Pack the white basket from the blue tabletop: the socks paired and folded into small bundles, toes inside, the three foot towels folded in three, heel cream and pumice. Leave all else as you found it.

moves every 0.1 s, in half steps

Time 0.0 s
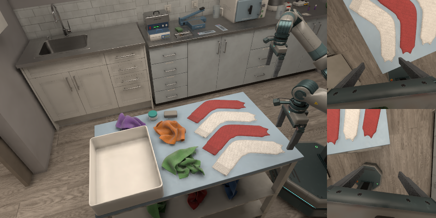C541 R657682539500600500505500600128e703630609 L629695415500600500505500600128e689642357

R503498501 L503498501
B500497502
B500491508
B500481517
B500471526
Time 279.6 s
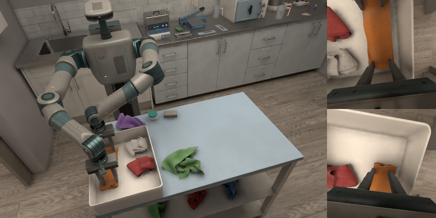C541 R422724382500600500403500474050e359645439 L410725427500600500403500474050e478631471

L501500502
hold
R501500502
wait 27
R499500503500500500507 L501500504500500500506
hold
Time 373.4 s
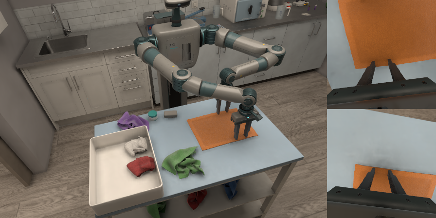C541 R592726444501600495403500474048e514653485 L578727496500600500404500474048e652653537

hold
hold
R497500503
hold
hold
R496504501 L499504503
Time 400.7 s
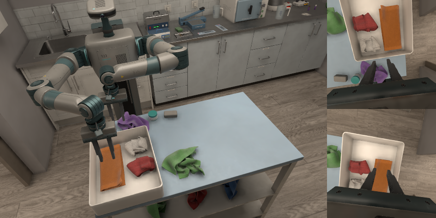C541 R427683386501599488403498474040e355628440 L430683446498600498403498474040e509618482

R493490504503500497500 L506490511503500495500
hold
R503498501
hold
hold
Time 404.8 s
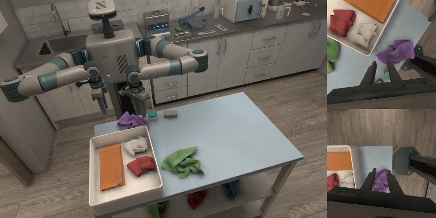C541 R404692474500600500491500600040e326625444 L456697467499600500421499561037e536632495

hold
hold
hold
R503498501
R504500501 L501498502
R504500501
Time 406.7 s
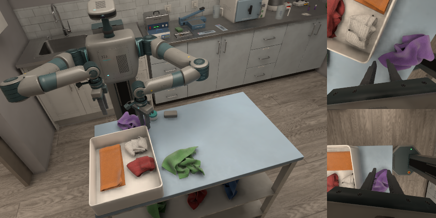C541 R405692473500600500491500600040e326625444 L459720465500600500426500567037e538646497

L501546497501500502500
L501536497
L500520500501500502500
hold
hold
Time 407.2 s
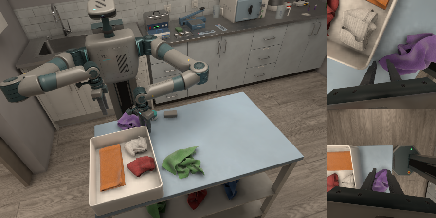C541 R405692473500600500491500600040e326625444 L459727464499600501426499567037e538651497

hold
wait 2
L501502502
L501506502
L501510502
L499512503
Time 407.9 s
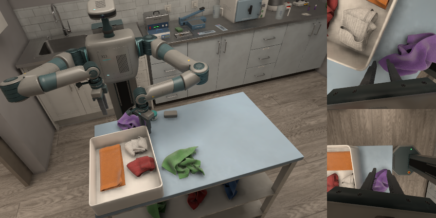C541 R405692473500600500491500600040e326625444 L459728464499600501426499567037e538651497

L499512503
L499510503
L499510503
L499506503
hold
L501504502
hold
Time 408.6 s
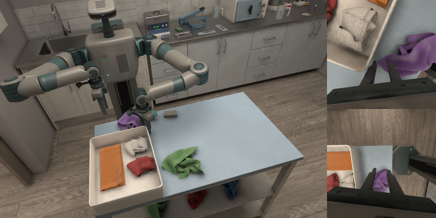C541 R405692474500600500491500600040e326625444 L459728464498600501426498567037e538652497

hold
L499504504499500498492
L496502506
L496502508499500498495
L492504509
L492504509500500500494
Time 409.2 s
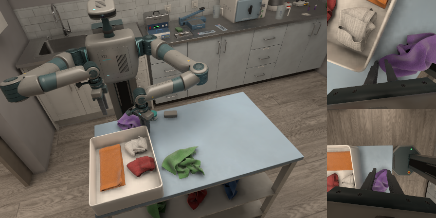C541 R405692473500600500491500600040e326625444 L459728464499600501426499567024e537652497

L492502509
L492502509500500500494
L492504509
L492504509500500500494
L491504511500500500494
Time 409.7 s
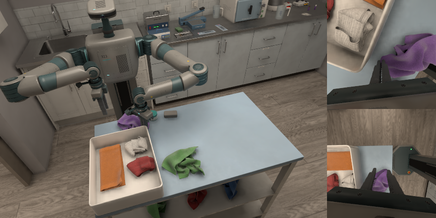C541 R405692473500600500491500600040e326625444 L458728466499600501426499567004e537652496

hold
L494502508
hold
L497504505
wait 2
R475490496499500496500 L489482510
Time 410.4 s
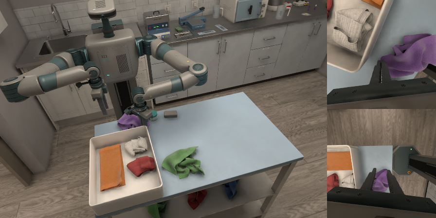C541 R405692473500600500491500600040e326625444 L457728466499600500426499567004e536652496

R449484487499500492497 L480460515
R429476482500500487500 L471438520500498500500
R422472482502500487500 L468424519499498498500
R425468483502500487500 L470418518
R431466483501500485500 L472416518
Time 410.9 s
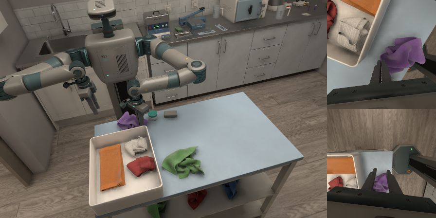C541 R392688470508600501491500600037e305627451 L452717469499600500425499567004e534646493

R435466484501500485500 L474414517
R438464485501498485500 L474410517
R440460484501498483500 L474406517502504499500
R441454480502498480500 L472400516500506500500
R443448475501496478500 L472392516500512500500
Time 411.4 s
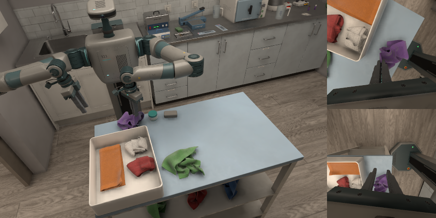C541 R379680466520598502490500600037e283630465 L446699472500600500426500568004e529634490

R443442468503494478500 L469386515500516500500
R448438463503492476500 L469382515500522500500e466422494
R451436460503492476500 L471380514500526500500
R459438459503492476500 L475378513500530500500
R466440461504492475500 L479376513500534500500
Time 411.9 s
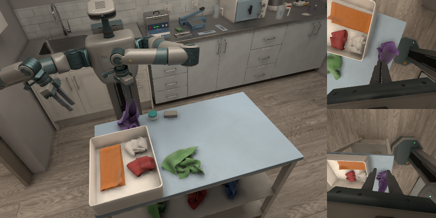C541 R368668458537593505485500599037e268634480 L440675475500600500437500578004e523618489

R478444465504494475500e473504534 L484380509500534500500
R487450468504496475500 L488384508502534499500e475426513
R497456472503498478500 L494388506502534499500e480416523
R504462475504498480500 L499388504500534500500e486406534
R510466480504500480500 L503390501500536500500e487412538
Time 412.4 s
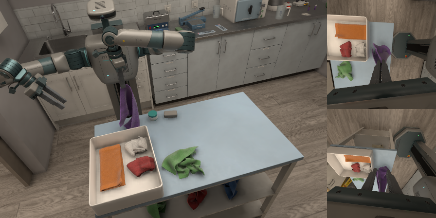C541 R365658451552585510482500598037e264634485 L437651476500600501458499591003e518602493

R515468480504500480500 L504392501500538500500e486416540
R519470481504500480500 L506394498500542500500e485416545
R519470481502500480500 L506394498498544501500e482416546
R522472484502500480500 L508398497498544501500e480426542
R524474484503502482500 L508404497498544501500e478432541
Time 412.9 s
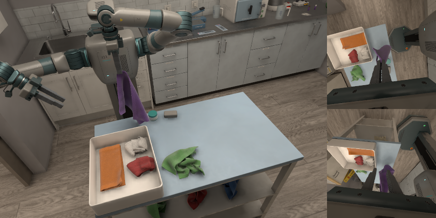C541 R368652447563577512482500598037e264635485 L438629475500600501486499599003e515584502

R525480485503500484500 L509412495500544500500e477440537
R527482485502500487500 L511418494500544500500e476446535
R530486488503500489500 L516424492500542500500e481454532
R535486491501500489500 L522430491498542501500e485460532
R542488494501500491500 L535432491498542501500e493460536
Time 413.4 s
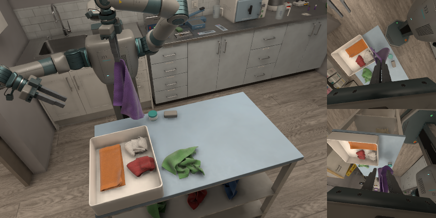C541 R374649443570570513482500598037e266636483 L440613473500600501517499599003e512573510

R549490496501500491500 L548436486498542501500e498468532
R556490498501500491500 L560438484498542501500e503472535
R563492500 L568442482499540498500e503474535
R566492501500502494500 L572448482499540498500e504472539
R569492504 L575454484497542499500e506474536
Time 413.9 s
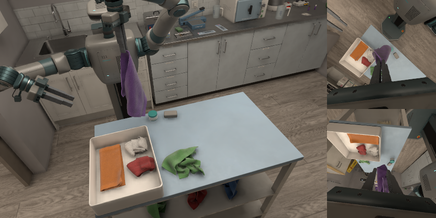C541 R385647442574566514482500598037e270635477 L452600469500600501545499589003e512567518

R567494505501500496500 L573464484498542501500e513488525
R568496507 L571472485498542501500e515496518
R567496505 L565482487500542500500e513500513
R565498506499500498500 L561488488499542498500e511498515
R566498508 L558492491499542498500e511498515
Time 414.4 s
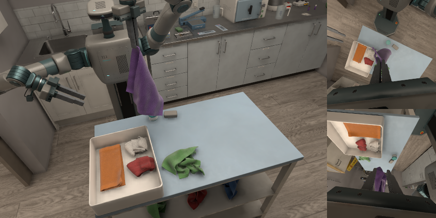C541 R399647443575565514482500598037e278634469 L466595465499600501569500572003e515565523

R564498508 L556494492497540499500e511496515
R566496509 L554494492498540501500e511498515
R568496509 L554496492498542501500e515504508
R570498508 L554496492500542500500e515504506
R571498510 L554498492499542498500e512504504
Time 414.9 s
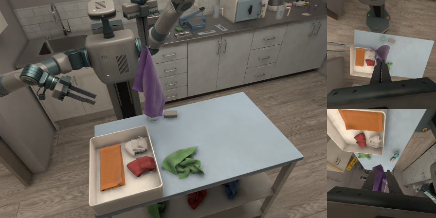C541 R412647444575564514482500598037e286632462 L477594463499600501587500549003e519565526

R571498512 L552498493499540498500e512506504
R568498513 L549498496499538498500e512506504
R549498509 L535496499500528500500e507504502
R527498506
hold
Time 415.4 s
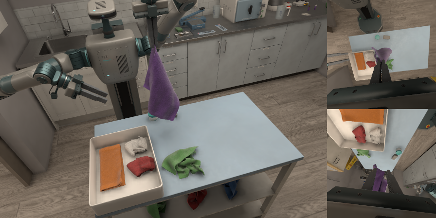C541 R424647445575565514482500598037e295630456 L485594461500600501596500527003e521565528

hold
hold
hold
hold
hold
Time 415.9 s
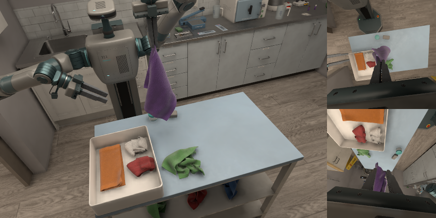C541 R424647445575564514482500598037e295630456 L485594461500600501596500526003e521565528

hold
B500502500
B500507500
B500516500
B500526500
